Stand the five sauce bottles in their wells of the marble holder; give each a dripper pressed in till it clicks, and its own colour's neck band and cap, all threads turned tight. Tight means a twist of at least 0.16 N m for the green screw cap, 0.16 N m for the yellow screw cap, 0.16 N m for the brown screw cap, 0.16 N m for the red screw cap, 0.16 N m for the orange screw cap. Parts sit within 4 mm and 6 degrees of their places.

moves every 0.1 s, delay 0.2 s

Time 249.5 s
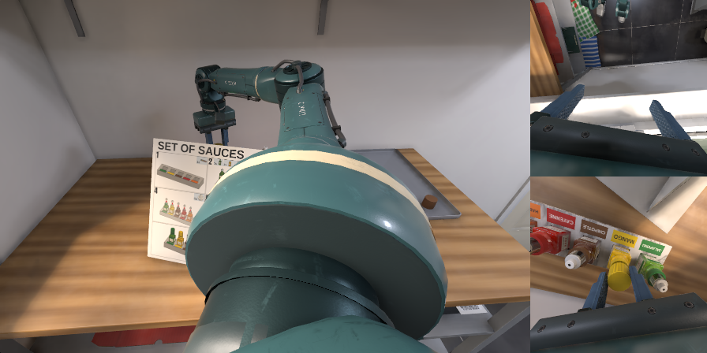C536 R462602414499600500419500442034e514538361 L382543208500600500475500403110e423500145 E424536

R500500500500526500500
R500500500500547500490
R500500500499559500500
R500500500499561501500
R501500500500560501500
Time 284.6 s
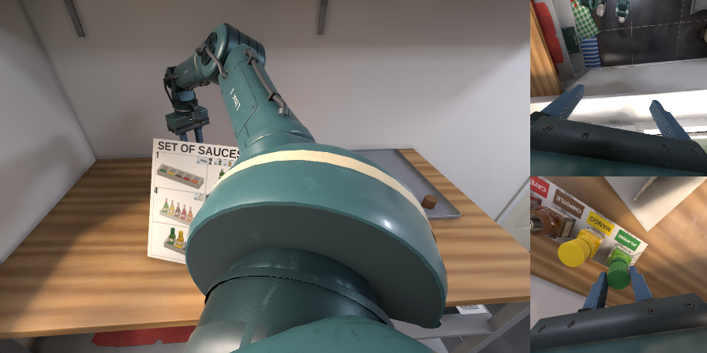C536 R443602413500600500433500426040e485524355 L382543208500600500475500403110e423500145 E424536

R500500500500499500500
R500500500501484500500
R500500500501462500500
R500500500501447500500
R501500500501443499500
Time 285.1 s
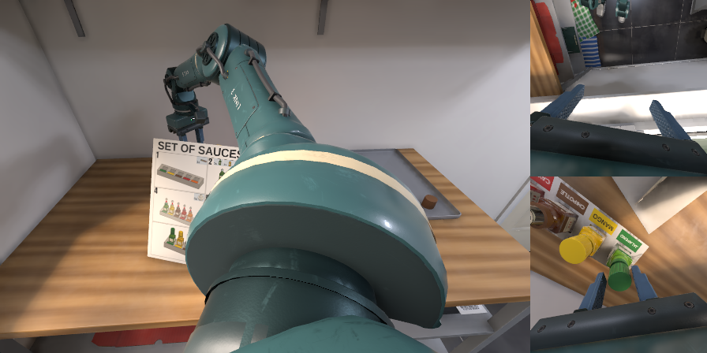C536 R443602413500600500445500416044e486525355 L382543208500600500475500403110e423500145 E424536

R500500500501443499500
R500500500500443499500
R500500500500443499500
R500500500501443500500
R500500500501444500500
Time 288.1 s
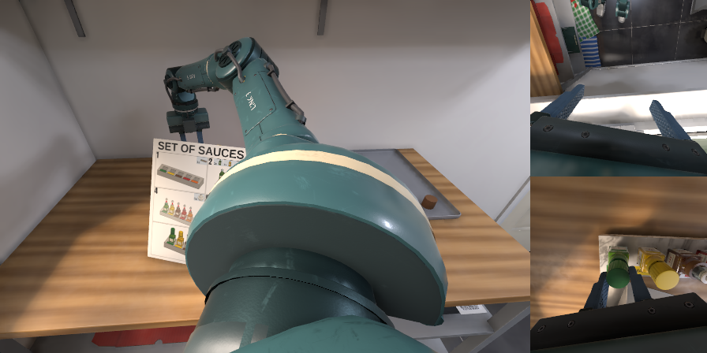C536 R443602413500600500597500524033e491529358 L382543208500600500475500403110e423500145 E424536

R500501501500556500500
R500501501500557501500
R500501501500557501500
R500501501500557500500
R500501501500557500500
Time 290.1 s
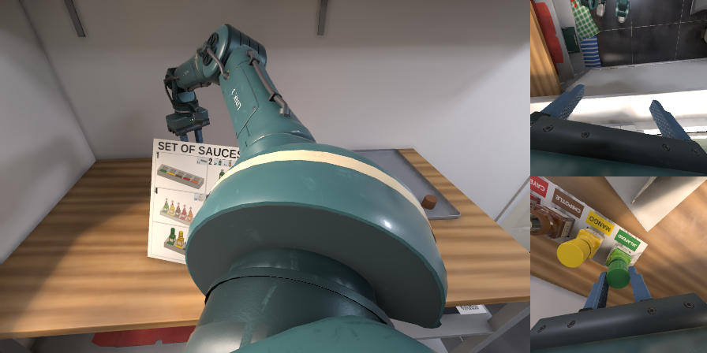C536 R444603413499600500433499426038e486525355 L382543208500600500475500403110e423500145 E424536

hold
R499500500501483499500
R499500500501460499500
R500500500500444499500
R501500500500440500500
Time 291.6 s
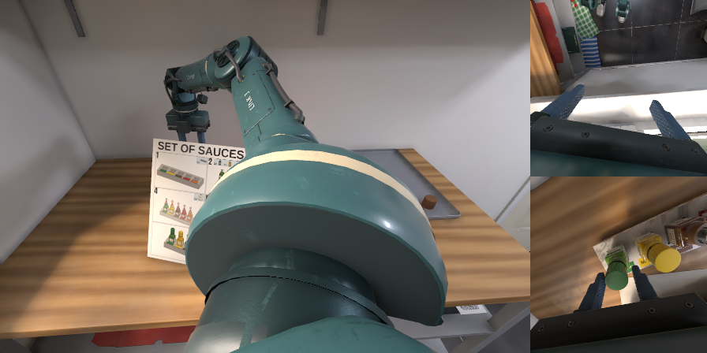C536 R443602413500600500600500500044e490529358 L382543208500600500475500403110e423500145 E424536

R500501500501440500500
R500500500501440500500
R500500500500447499500
R500500500500456499483
R500500500500472500500
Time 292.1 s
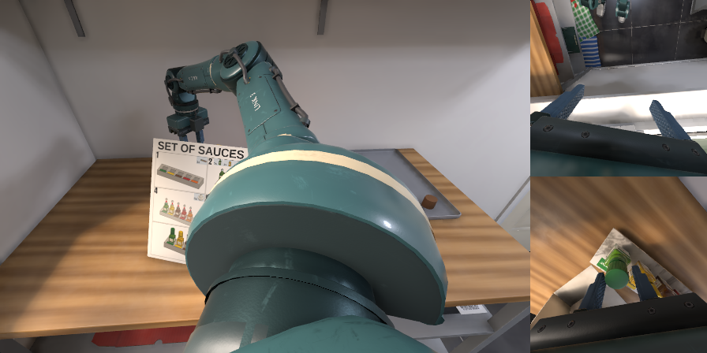C536 R443603413500600500549500587044e492531358 L382543208500600500475500403110e423500145 E424536

R500500500500488500500
R500500500
hold
R500500500500517501500
R500500500500540501500
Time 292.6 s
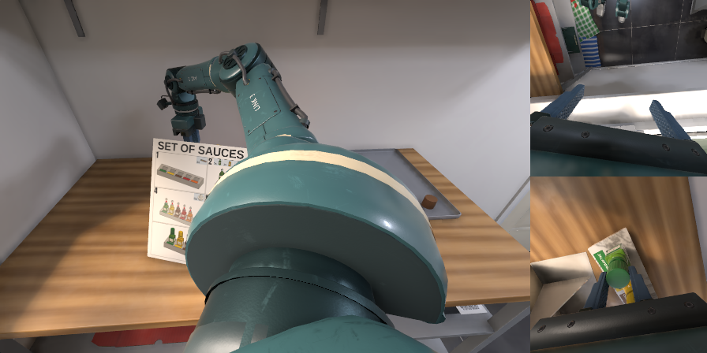C536 R443603413500600500517500599034e492531358 L382543208500600500475500403110e423500145 E424536

R500500500500555500490
R499500501500558500500e498499499
R500500501500559501500
R500500501500559501500
R500500501500559500500
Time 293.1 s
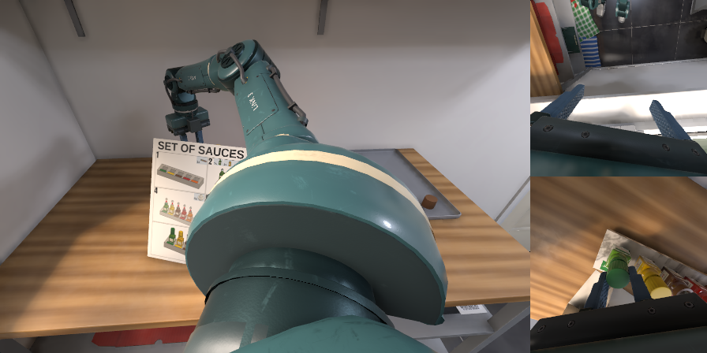C536 R443603413500600500581500558033e491530358 L382543208500600500475500403110e423500145 E424536

R500501501500560500500
R500501501500560500500
R500501501500559500500
R500501501500559500500
R500501501500559500500
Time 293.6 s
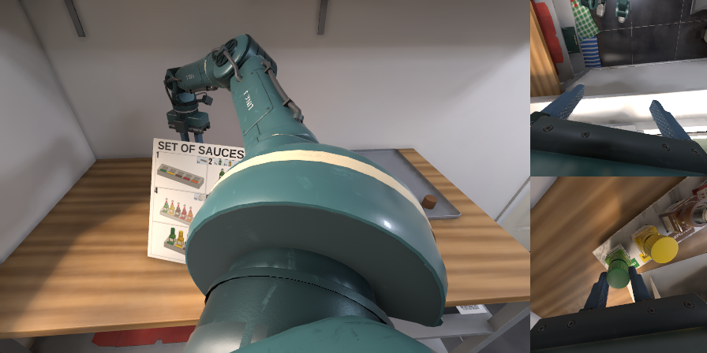C536 R443603413500600500591500458033e490528358 L382543208500600500475500403110e423500145 E424536

R500501501500559501500e499498500
R500501501500560501500
R500501501500559501500
R500501501500559500500
R500501501500552500500
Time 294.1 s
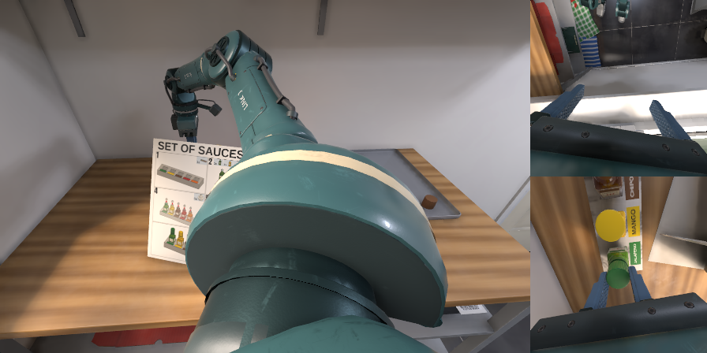C536 R443603413500600500508500400033e488527357 L382543208500600500475500403110e423500145 E424536

R500501501500543500500
R500501501500527500500
R500501501501512500500
hold
hold
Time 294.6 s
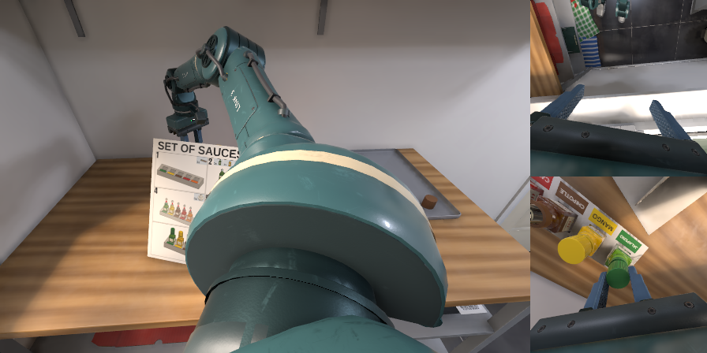C536 R443603413500600499439499421033e485525355 L382543208500600500475500403110e423500145 E424536

R500501501501500500511
hold
hold
hold
R500499500500499500500
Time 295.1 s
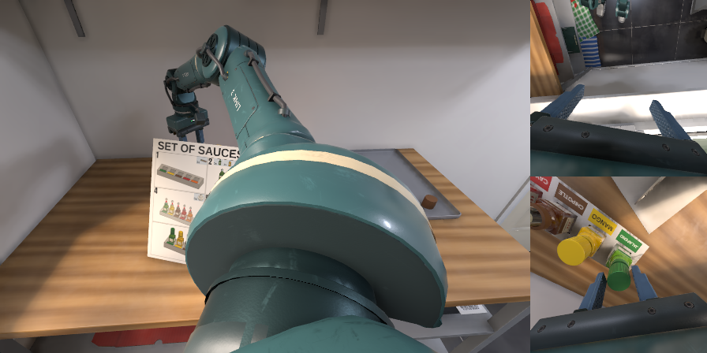C536 R443603413500600500438500421044e485525355 L382543208500600500475500403110e423500145 E424536

R500499500500484500500
R500500500500462500500
R500500500501448499500
R500500500501445499500
R500500500501444500500
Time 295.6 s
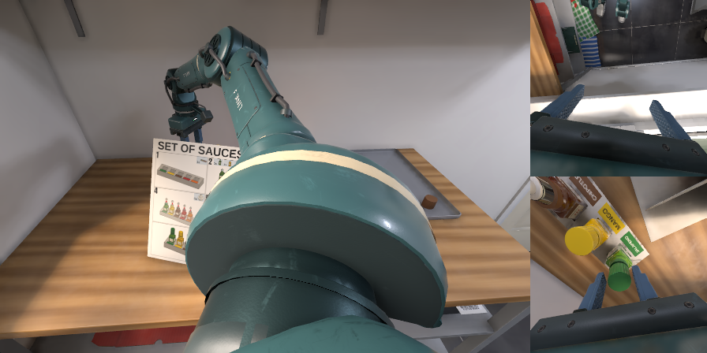C536 R443603413499600500469500405044e486525356 L382543208500600500475500403110e423500145 E424536

R501501500500444500500
R500500500500444499500
R500500500501444499500e506506503
R500500500501444500500
R501500500501444500500
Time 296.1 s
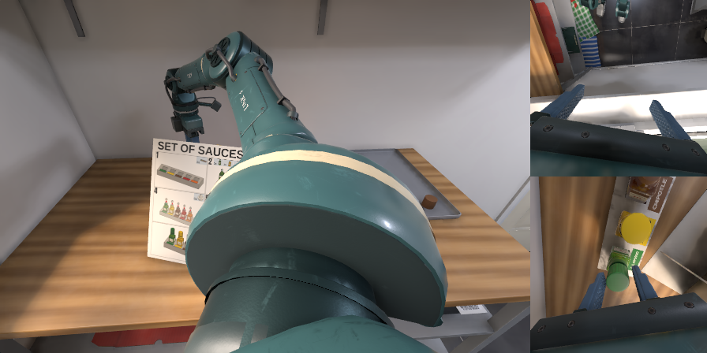C536 R443603413500600500563500423044e488527357 L382543208500600500475500403110e423500145 E424536

R500500500501450500500
R499500500501459500483
R499500500500474500500
hold
R501500500500498500500
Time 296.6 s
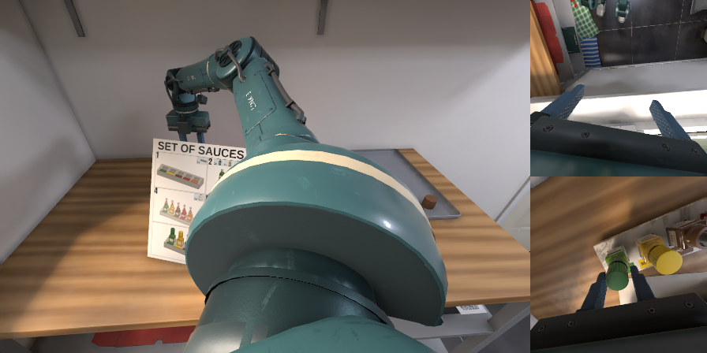C536 R443603413499600500600501497035e491529358 L382543208500600500475500403110e423500145 E424536

hold
R500500500500517500500
R500500500500541500490
R500501500499556500500
R500501500499559500500
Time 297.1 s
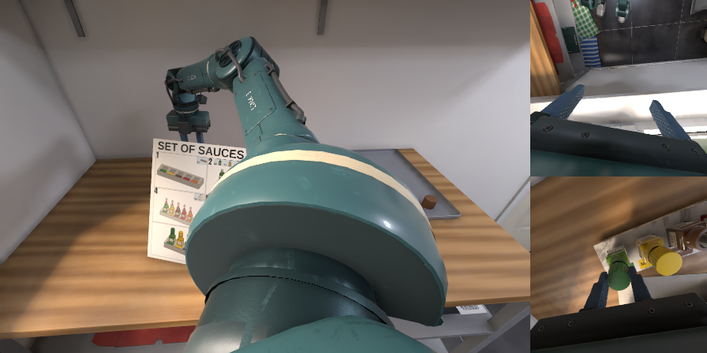C536 R443603413499600500599501486033e491529358 L382543208500600500475500403110e423500145 E424536

R500501500499560500500
R500500500499559501500e498497499
R500500500499552501500
R500500500500541500500
R499500500500534500500
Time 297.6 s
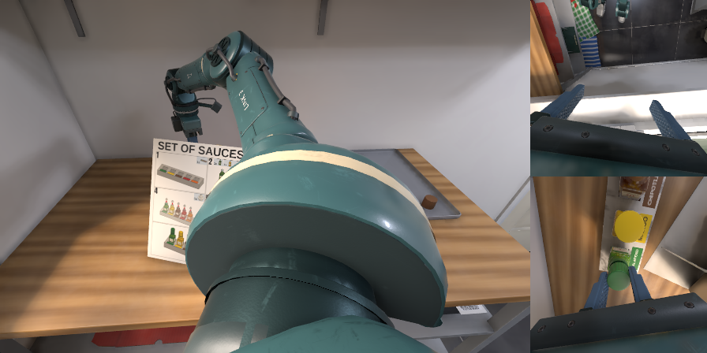C536 R443603413500600500537500407033e488527357 L382543208500600500475500403110e423500145 E424536

R500500500500532500500
R500500501500533500500
R500500501500532500500
R500500501500524500500
hold
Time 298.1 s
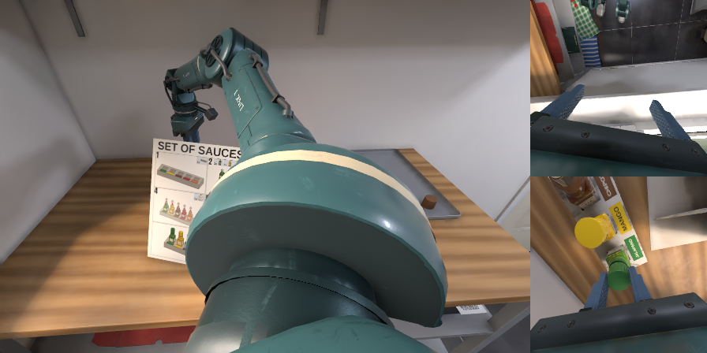C536 R443603413500600500477500403034e486526356 L382543208500600500475500403110e423500145 E424536

hold
R499500501
R499500501501501501512
hold
hold
hold
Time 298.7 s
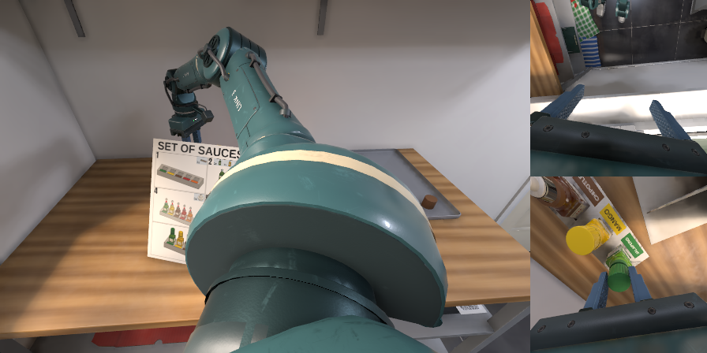C536 R443603413500600500464500407036e486526356 L382543208500600500475500403110e423500145 E424536

hold
R500492500
R500481500
R505473499500498499500
R514471497500496498500e518484499
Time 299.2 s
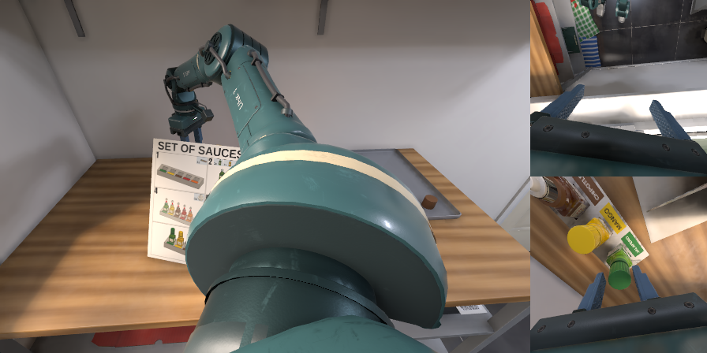C536 R443601413500600500463500407046e486525355 L382543208500600500475500403110e423500145 E424536

R529476495500494497500
R543486493500493497500
R553497491500492497500
R556504490500491496500
R558509490500490496500
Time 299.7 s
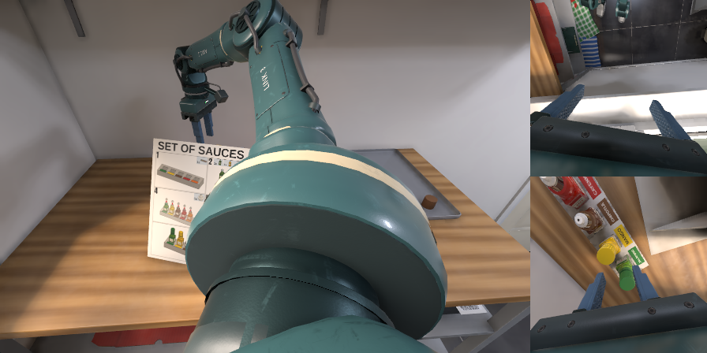C536 R457590411503600501471502404046e499516355 L382543208500600500475500403110e423500145 E424536

R559510490500490495500
R559510490501490495500
R559510490501490496500
R559509490500491496500
R559509491500491495500
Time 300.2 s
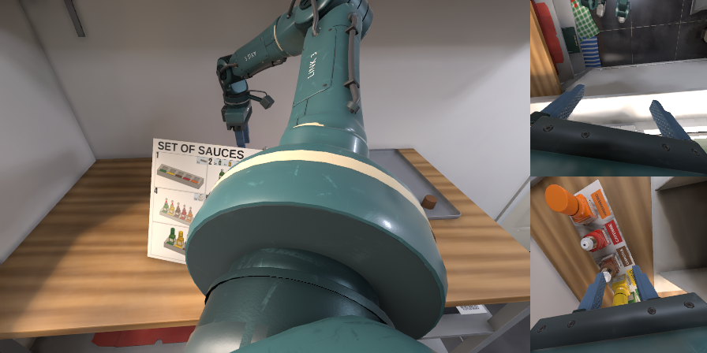C536 R487594406509600503489504401046e522509351 L382543208500600500475500403110e423500145 E424536

R558509491500491495500
R558510491501490496500
R558509491501490496500
R558509491500491496500
R558509491500491496500
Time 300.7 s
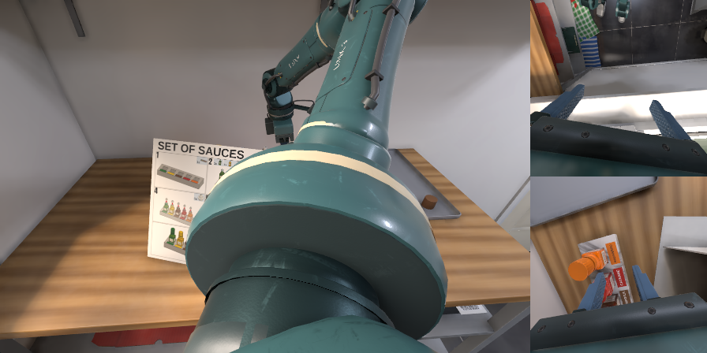C536 R517599401514599506506505400046e534503342 L382543208500600500475500403110e423500145 E424536

R558509490500491496500
R558509490501491495500e521501486
R558509491501491495500
R558509491500491496500
R558508491500491496500
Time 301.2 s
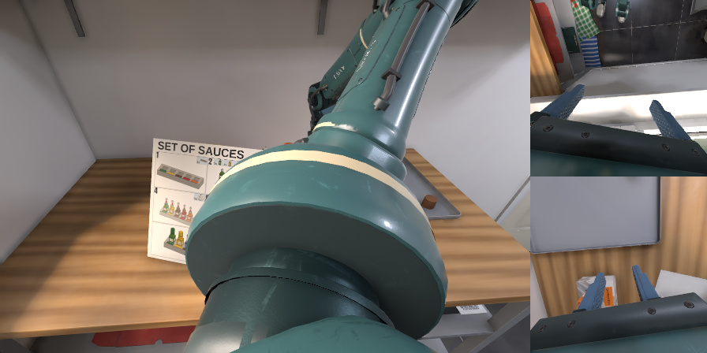C536 R547604396520598509523505403046e544501335 L382543208500600500475500403110e423500145 E424536

R558508490501491496500
R558508491501491496500e524511486
R558510491500490496500e526515485
R557511491500491496500e525518486
R555517491501491495500e523521488
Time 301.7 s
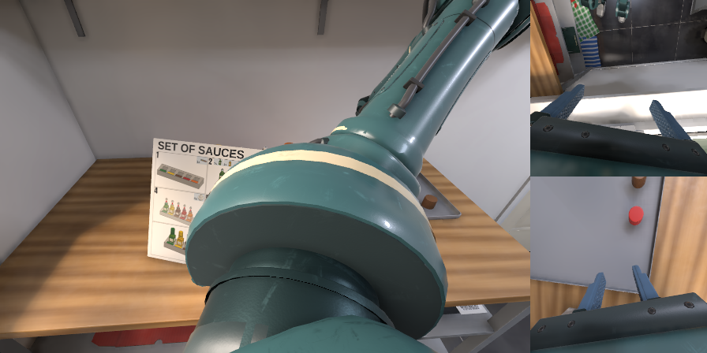C536 R577609391524596514539503408046e556505328 L382543208500600500475500403110e423500145 E424536

R551523492501491495500
R539530494500491496500
R525534497500493497500
R511526499501495498500
R503511500
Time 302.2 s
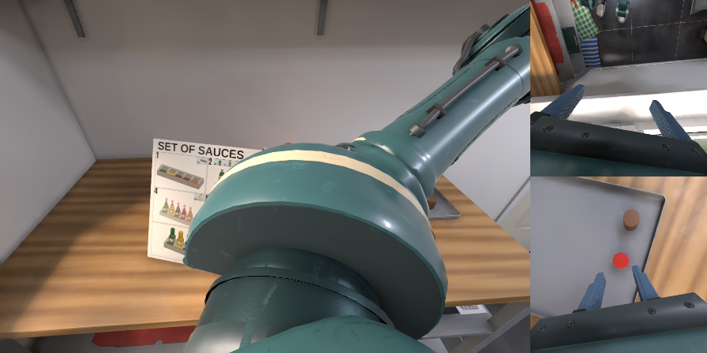C536 R601621387527595518554501416046e568518323 L382543208500600500475500403110e423500145 E424536

hold
R500500500
hold
R503502503
R506504506
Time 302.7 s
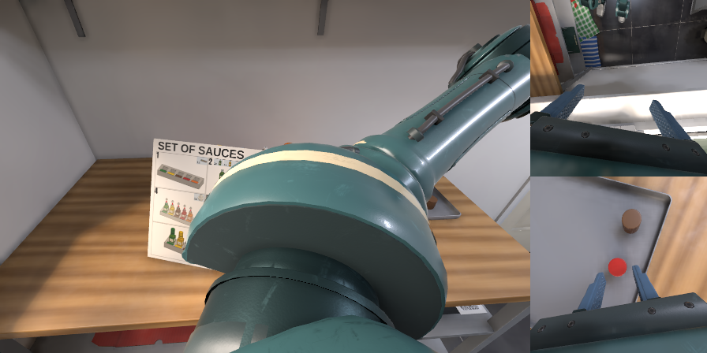C536 R603626386528594520556501417046e569523324 L382543208500600500475500403110e423500145 E424536

R507508506
R506511505
R503513503
R501513502
R500509500
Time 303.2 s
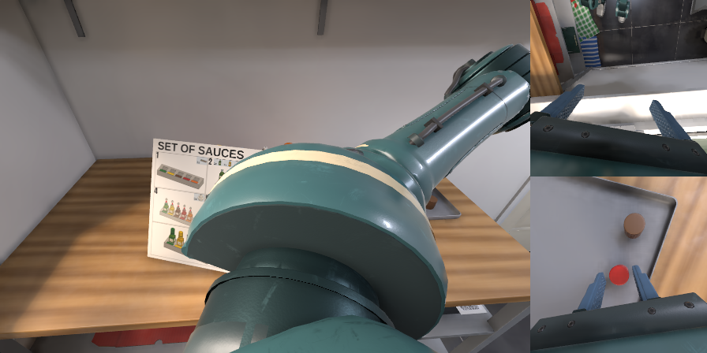C536 R606629389528594520556501417046e570527325 L382543208500600500475500403110e423500145 E424536

R500504500
hold
hold
R500500500500500500482
hold
hold
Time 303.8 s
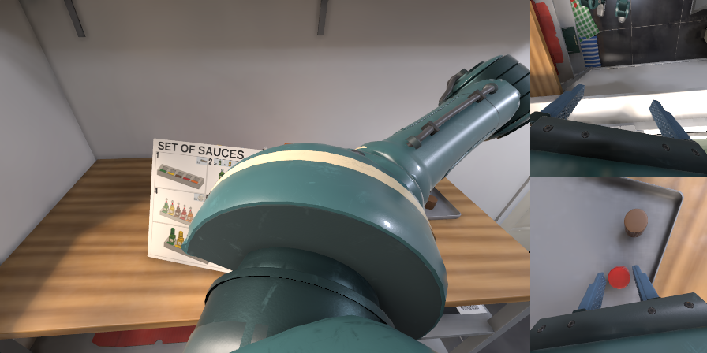C536 R606632389528594520556501417046e570530326 L382543208500600500475500403110e423500145 E424536

hold
hold
hold
R500490500
R499480501500499500490
R492475505500494500500
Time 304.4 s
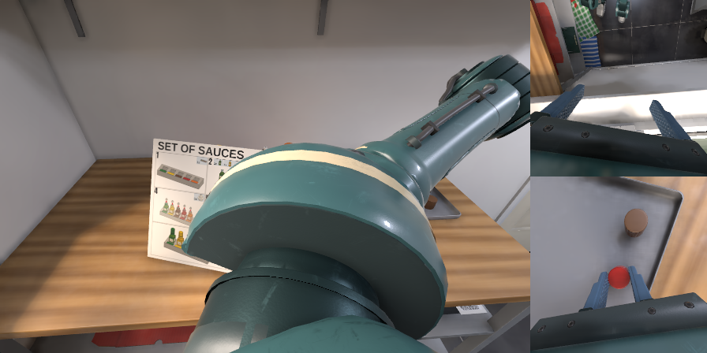C536 R606632389528594520556501417034e570530326 L382543208500600500475500403110e423500145 E424536

R481477512500488500500
R470477520499482499500e497487497
R462476525500479499500
R456476529500477500500
R455477529500477500500
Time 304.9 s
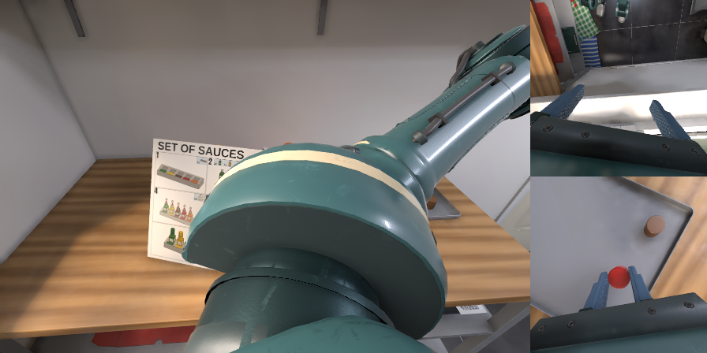C536 R597620395524594524571500430034e569523324 L382543208500600500475500403110e423500145 E424536

R454479529500476500500
R454479528500476500500
R453478526500477501500e497503506
R452477523500477501500e497503506
R450478519500477500500e496501506
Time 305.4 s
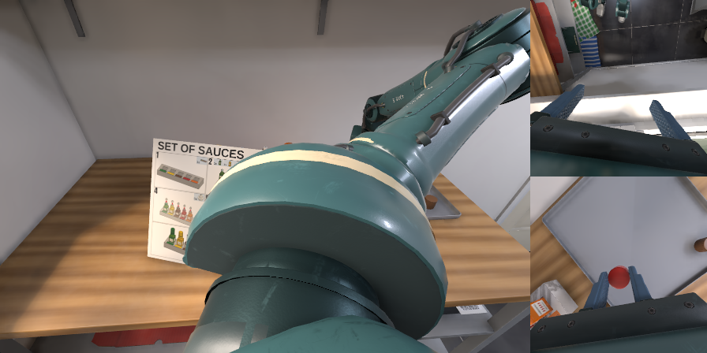C536 R573608410512594532594500465034e566519327 L382543208500600500475500403110e423500145 E424536

R449478514500477500500
R448478509501477500500
R447478504501477500500
R446478500500476500500
R447479498499477500500
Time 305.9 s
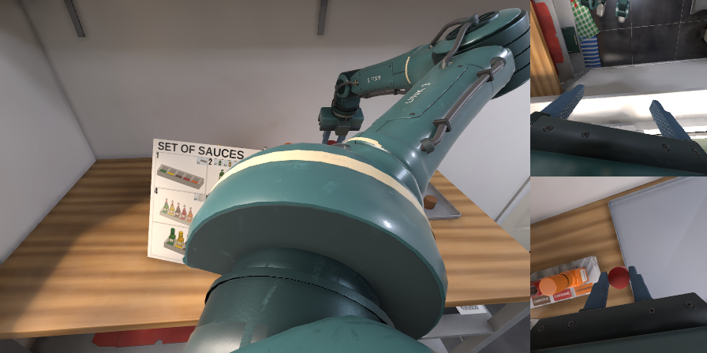C536 R547597418498594535600500506034e564519330 L382543208500600500475500403110e423500145 E424536

R446479496500477500500e496502505
R447480495500477500500
R446484494500477501500
R448490495500478501500
R457501496500481500500
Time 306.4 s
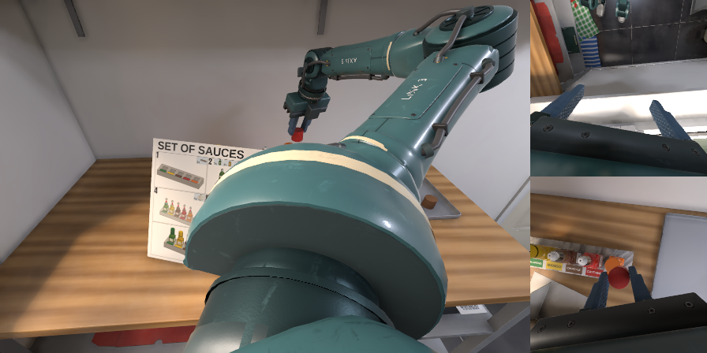C536 R519585416485594531589499547034e561518333 L382543208500600500475500403110e423500145 E424536

R469512497500485500500
R483519498500490500500
R494520500500494500500
R500513500
hold
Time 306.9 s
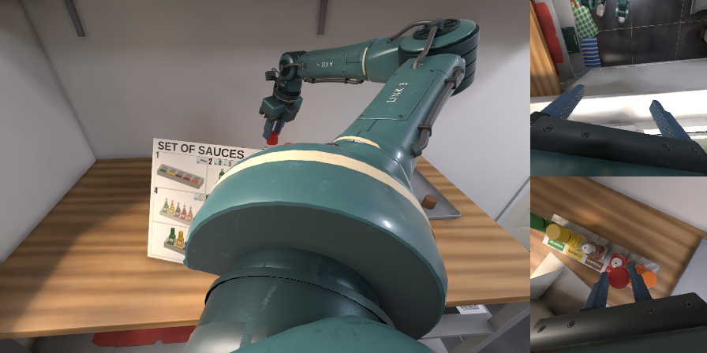C536 R503589414477594525573500569034e556522339 L382543208500600500475500403110e423500145 E424536

hold
hold
R494501503
R489502506
R487505507
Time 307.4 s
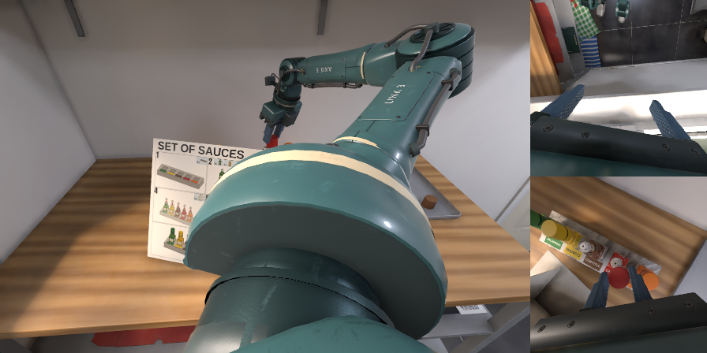C536 R503592414476594525572500570034e556523340 L382543208500600500475500403110e423500145 E424536

R490507506
R495508503
R498508501
R500508501
R500508500
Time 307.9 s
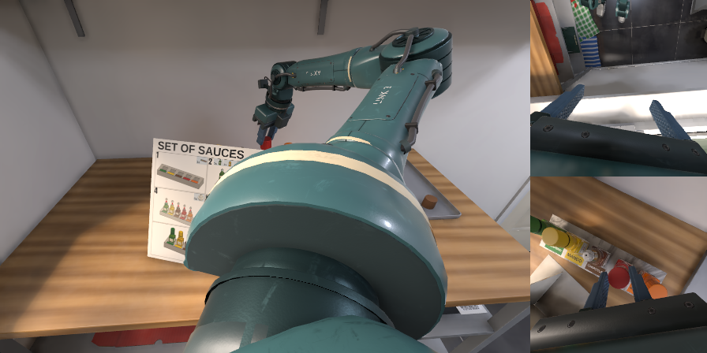C536 R498595417477594525572500570034e552524343 L382543208500600500475500403110e423500145 E424536

R500509500
R500508500
R500506500
hold
hold
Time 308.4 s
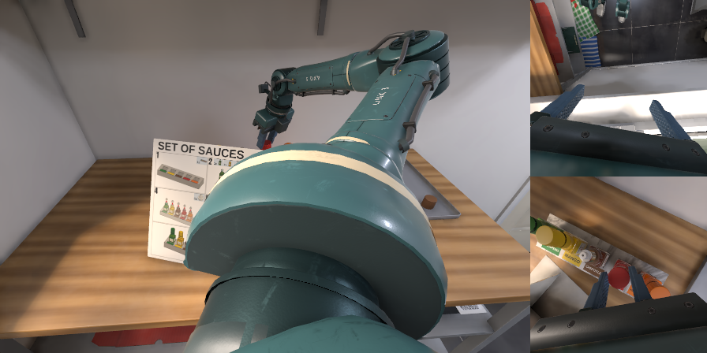C536 R498597417476594526572500570034e552525344 L382543208500600500475500403110e423500146 E424536

hold
R500503499499500500500
R500501499
R500500501
hold
R500501501
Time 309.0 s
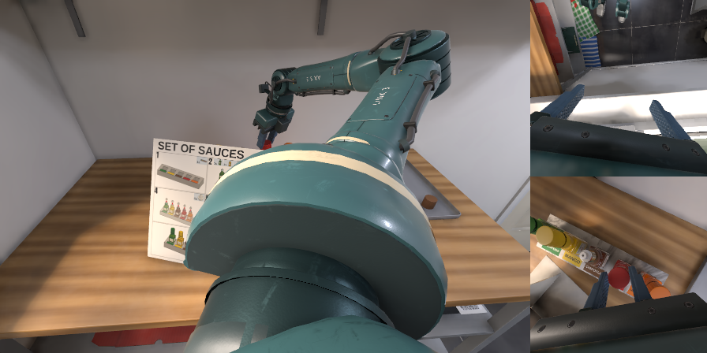C536 R498597417476594526572500569034e552525344 L382543208500600500475500403110e423500145 E424536

R500503500
R500504500
R500504500
hold
R500502500
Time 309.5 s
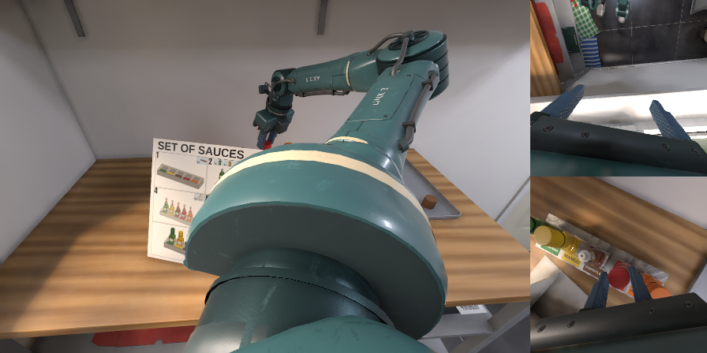C536 R498598417476594525572500569034e552525344 L382543208500600500475500403110e423500145 E424536

hold
hold
R500502501500518500500e497494500
R501502501500536500500
R501502501500545500500
R501502500499546500500e482485506
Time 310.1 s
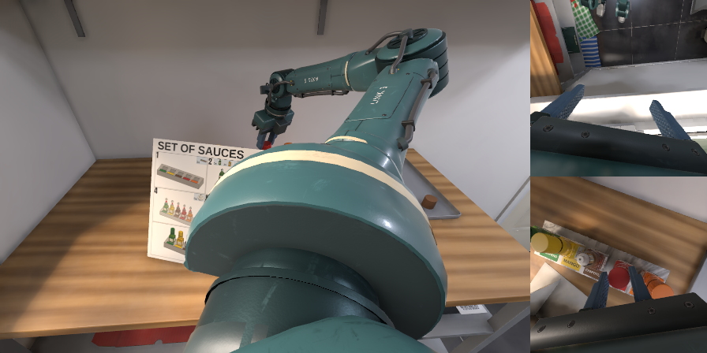C536 R498598417480594528582500557034e551525344 L382543208500600500475500403110e423500145 E424536

R500502500499546500500
R500502500499546501500
R501503499499547501500e481504512
R501503499499547501500
R501503499499546501500
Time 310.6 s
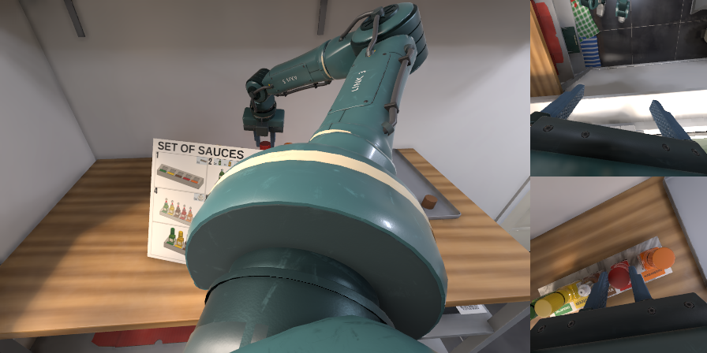C536 R499599418507594534598500479034e542518347 L382543208500600500475500403110e423500145 E424536

R500503498499546502500
R500503498500546502500
R500503498500546501500
R500503498499539501500
R500503499499531501500
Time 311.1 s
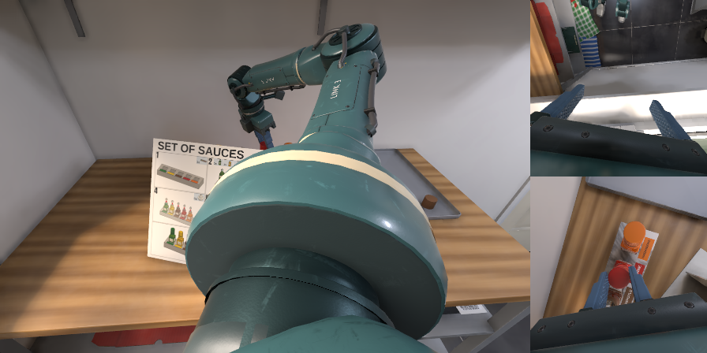C536 R500598417530594518552500414034e533524354 L382543208500600500475500403110e423500145 E424536

R499503499500518501500
R499503499
hold
hold
R500500501500500500500
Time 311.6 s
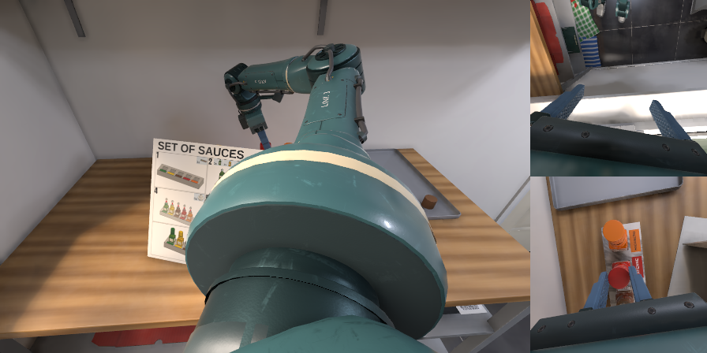C536 R500598417534594507518501402034e528531357 L382543208500600500475500403110e423500145 E424536

hold
hold
hold
R500500500500500500510
hold
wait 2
